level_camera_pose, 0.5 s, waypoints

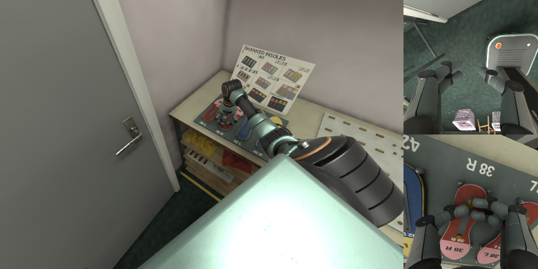R 133 645 580, 0 100 0, -96 0 28, 4, tips 0 -12 130, 12 11 131, -12 7 130. L -327 738 -121, -9 99 -10, 86 12 49, 30, tips 0 24 145, 12 -23 147, -12 -23 147. Base. Head -36 52. Camera 1512, 0 79 61, 100 0 0
R533661395500600500404500528004t500500500i500500500m500500500 L418685220491599490586512549030t500500500i500500500m500500500 B500500500 E500500

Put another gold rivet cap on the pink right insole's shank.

R533661395500600500404500528007t500498500i500502500m500502500
